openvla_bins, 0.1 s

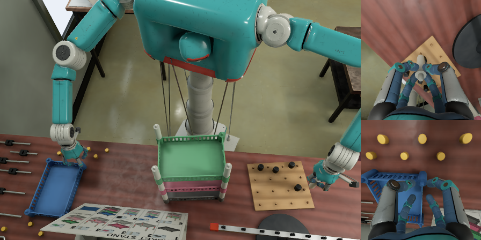R -447 175 1207, -3 60 80, 62 64 -46, 35, tips 0 -24 123, 24 0 123, 0 25 123, -25 0 123. L 514 226 1038, 5 53 84, 10 84 -54, 14, tips 0 13 121, 14 0 120, 0 -14 121, -14 0 120. Base. Camera 1168, -6 -53 -85

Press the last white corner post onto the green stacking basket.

128 128 128 128 128 128 71 128 128 128 128 128 128 128 128 128 128 128 128 115 117 119 128 127 125 0 128 128 128 128 128 128 128 128 128 128 128 128 128 128 128
